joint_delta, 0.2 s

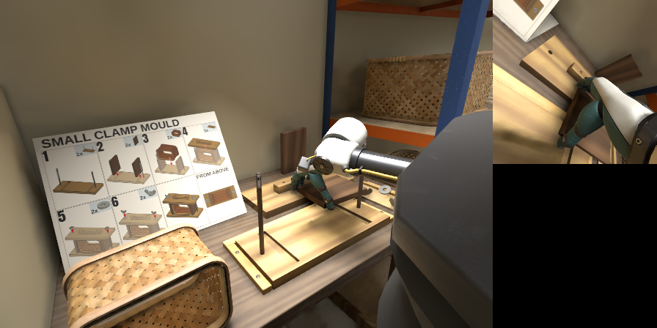R joints 0 10 92 -10 -58 18, 445 -350 32, -2 -17 -99, 96 -26 2, 96, tips 15 -18 120, 23 115 119, 3 112 124, -14 119 116, -29 105 102. Torso joints 436. Base. Camera 120 212 379, 67 -65 -36, -71 -70 -6

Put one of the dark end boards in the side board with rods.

R498500498498506502500t501504501i500503498m501495501r500500500l500500500 B500500500
